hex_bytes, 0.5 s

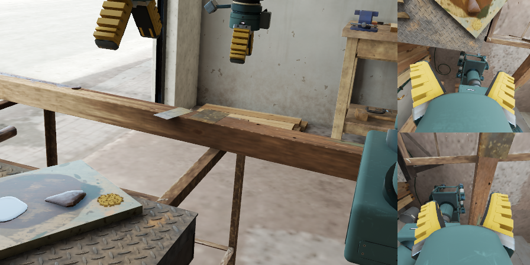R 110 207 1096, -2 100 1, 24 0 97, 75. L -97 124 719, 0 100 0, 37 0 93, 87. Camera 1254, 2 34 94, 100 -5 0

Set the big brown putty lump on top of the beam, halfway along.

B0A3679CE82D8615C224D7FF3937FC8008007FF009
